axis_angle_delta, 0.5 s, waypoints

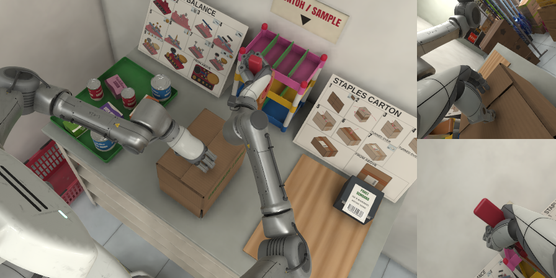R 792 11 1261, 61 79 6, 76 -60 25, 0, tips 23 66 112, 22 41 77, 6 37 75, -10 33 72. L 528 3 1032, 31 -11 -95, 8 99 -9, 50, tips 13 -18 134, 25 -85 135, 7 -84 135, -11 -84 131. Base. Camera 79 -226 2024, 46 21 -86, 50 -86 6

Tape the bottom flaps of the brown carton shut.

right position: 1.5 2.6 1.3; rotation: 0.60 0.48 -0.64 8.9; thumb: 0.4 1.4 -1.3; index: 0.2 1.2 -1.9; middle: 0.2 1.0 -1.0; ring: 0.2 1.0 -2.0
left position: 0.1 0.3 -0.6; rotation: -0.72 0.66 0.21 0.6; gripper: 5.5; thumb: -0.1 0.5 0.0; index: 0.0 -0.1 0.0; middle: 0.0 0.0 0.0; ring: 0.0 0.0 0.0
base: 0.1 -0.1 0.0
